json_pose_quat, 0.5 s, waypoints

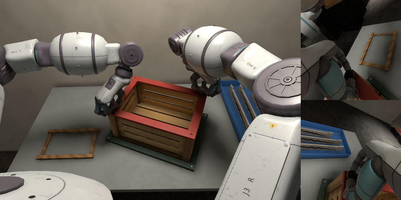R 832 -156 186, 0 0 -100, -30 -96 0, 10, tips 25 35 133, 27 77 135, 9 55 78. L 612 173 184, -1 -1 -100, 93 -38 -1, 10, tips 25 -36 133, 27 -78 135, 9 -56 78. Base. Camera 191 -175 764, 65 27 -71, 36 -93 -3
{"right": {"position": [0.832, -0.156, 0.186], "rotation": [0.001, -0.989, 0.149, 0.001], "gripper": 0.010, "thumb": [0.025, 0.035, 0.133], "index": [0.027, 0.077, 0.135], "middle": [0.009, 0.055, 0.078]}, "left": {"position": [0.612, 0.173, 0.184], "rotation": [0.001, 0.830, 0.558, -0.007], "gripper": 0.010, "thumb": [0.025, -0.036, 0.133], "index": [0.027, -0.078, 0.135], "middle": [0.009, -0.056, 0.078]}, "base": [0.000, 0.000, 0.000]}

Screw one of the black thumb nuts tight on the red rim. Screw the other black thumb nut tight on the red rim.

{"right": {"position": [0.833, -0.156, 0.187], "rotation": [0.002, -0.989, 0.151, 0.004], "gripper": 0.012, "thumb": [0.025, 0.034, 0.133], "index": [0.027, 0.078, 0.135]}, "left": {"position": [0.613, 0.173, 0.186], "rotation": [-0.001, 0.829, 0.559, -0.004], "gripper": 0.011, "thumb": [0.025, -0.035, 0.133], "index": [0.027, -0.079, 0.135]}, "base": [0.001, 0.000, 0.000]}
